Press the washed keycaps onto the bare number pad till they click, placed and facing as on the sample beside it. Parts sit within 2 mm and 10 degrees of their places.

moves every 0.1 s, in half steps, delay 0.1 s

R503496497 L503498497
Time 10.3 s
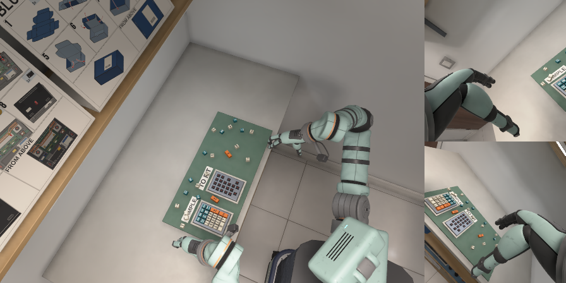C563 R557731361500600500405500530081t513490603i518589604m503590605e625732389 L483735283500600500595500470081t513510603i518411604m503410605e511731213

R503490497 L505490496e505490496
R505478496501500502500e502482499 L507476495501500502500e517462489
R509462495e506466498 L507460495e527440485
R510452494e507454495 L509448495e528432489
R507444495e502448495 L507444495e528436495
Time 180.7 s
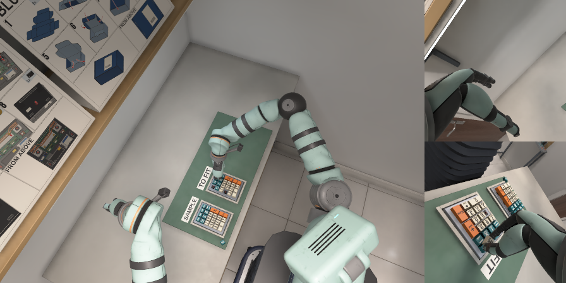C563 R505799360506597523472524407005t513527605i513551606m505537559e562707388 L441703300500600500592500460081t513510603i518411604m503410605e477688223

R523508422503522497500
R515516451499514498500
R510510475
R503502492500502500500
hold
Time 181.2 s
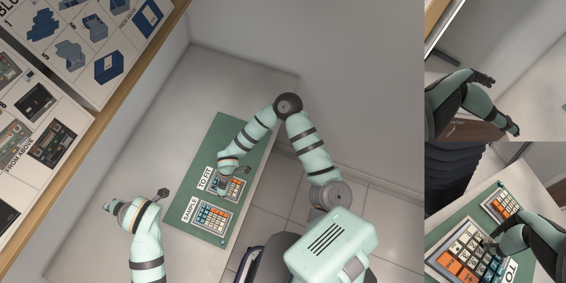C563 R508802349510597524461526411005t513527605i513551606m505537559e558703385 L441703300500600500592500460081t513510603i518411604m503410605e477688223

hold
R503504501493500503500t501503499i500497499
R503510503487502505500t500501500i500499500
R503510503491502504500t500499500i500501500
R503504501496500501500t500499500i500501500
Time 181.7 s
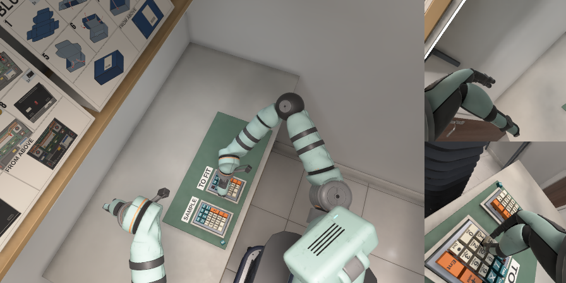C563 R508804349509598517460519410006t513526605i513552606m505537559e560708387 L441703300500600500592500460081t513510603i518411604m503410605e477688223

R501500497t500498500i500502500
R501498497t500497500i500502500
R502490499498500501500t500494500i500506500m500500501
R504482505497500503500t500489499i500508499m500500502
R508482514t500493499
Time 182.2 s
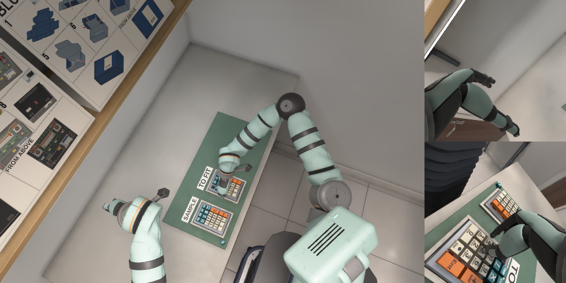C563 R509802350507599516460517410014t513521605i513558606m505537560e563708388 L441703300500600500592500460081t513510603i518411604m503410605e477688223

R511488522499498503500t500497500i500503500m500500502
R508494521
R505500513498500501500m500500502
R501500504
hold
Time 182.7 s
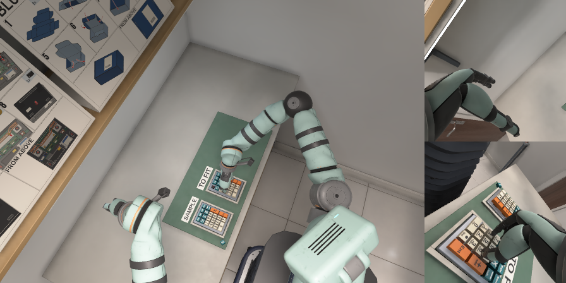C563 R510802354506599514461515409019t513518605i513561606m505537562e567709390 L441703300500600500592500460081t513510603i518411604m503410605e477688223

R501496497
hold
R503498497
R503504497
R501508497
R501512497
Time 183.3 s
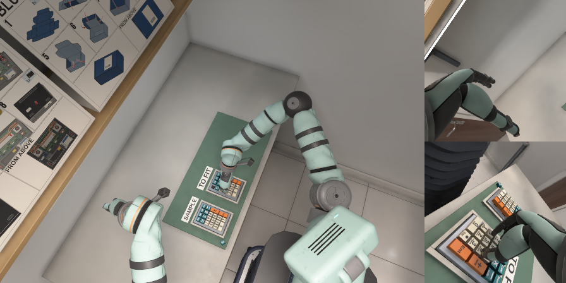C563 R510802354506599514460515409018t513518605i513560606m505537562e567709390 L441703300500600500592500460081t513510603i518411604m503410605e477688223

R502518499i499501500
R503520501i499502500
R503520503
Ri499505501
R503518507i499507502
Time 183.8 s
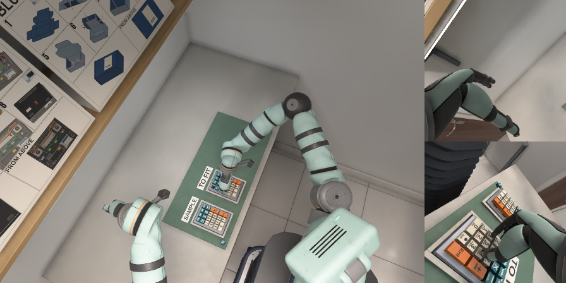C563 R510803353505599513460514409016t513518605i513556604m505537562e566710390 L441703299500600500592500460081t513510603i518411604m503410605e477689223

Ri499508502
Ri499509503
R505514507i499510503
R505498507i499511503
R503484503i499511502
R499480487502504499500i499510501
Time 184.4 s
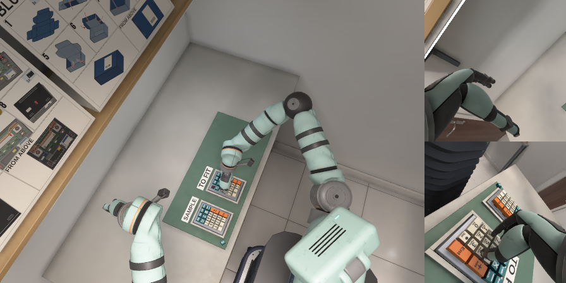C563 R510802354506599513460515409021t513518605i512564607m505537563e567709390 L441703300500600500592500460081t513510603i518411604m503410605e477689224

R499482464500510500500i500500499
R495488433497520503500i500495499
R493494410495526504500i501494499
R493496428494520502500
R496498452496514501500
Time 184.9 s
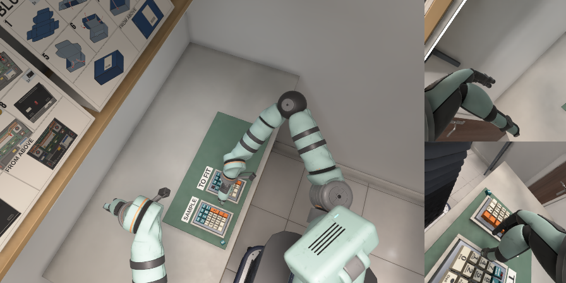C563 R508800338506599509446511417019t513518605i513562605m505537563e558702384 L441703300500600500592500460081t513510603i518411604m503410605e477688223

R499498464497512503500
R499498464496510501500
R500498461496508501500
R500496461496510501500e450470444
R498496445497516503500e454482447
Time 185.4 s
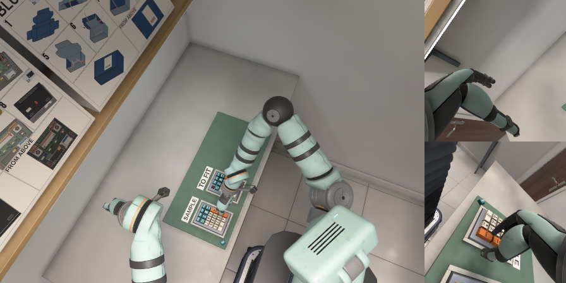C563 R507800328505600505437507422019t513518605i513561605m505537563e545691370 L441703300500600500592500460081t513510603i518411604m503410605e477688223

R493498417498524505500e439488431
R491504400496532506500e429502422
R493518398494532507500e430530437
R496526412493526505500e442550456
R498526439495520504500e460556479
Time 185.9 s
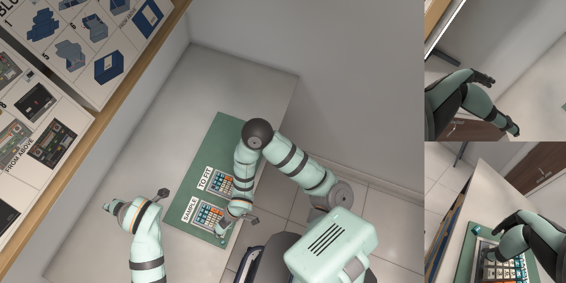C563 R505803303501600502420502440019t513518605i513561605m505537563e527695352 L441703300500600500592500460081t513510603i518411604m503410605e477688223

R500520468497512503500e477546496
R502508489e491520505
R503500497
hold
hold
